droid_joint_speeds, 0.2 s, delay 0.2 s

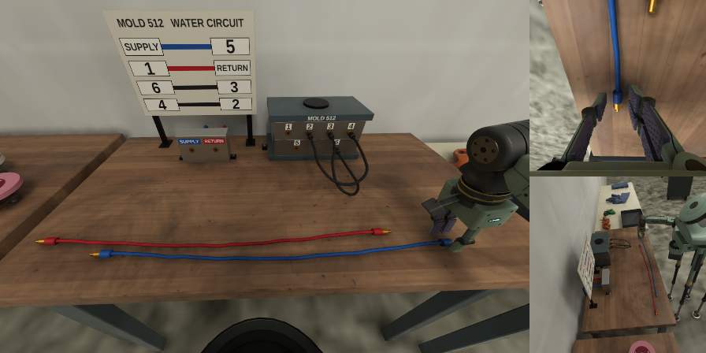R joints 114 106 -75 108 97 -98 86, 468 -430 34, 0 -24 -97, 100 1 0, 36. Torso joints 558. Base. Head -2 40. Camera 241 -3 417, 76 -3 -64, -4 -100 0

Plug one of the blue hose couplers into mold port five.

[0.00, -0.01, -0.01, 0.01, -0.01, 0.00, 0.01, 0.70, 0.000, 0.000, 0.000, 0.00, 0.00, 0.00]
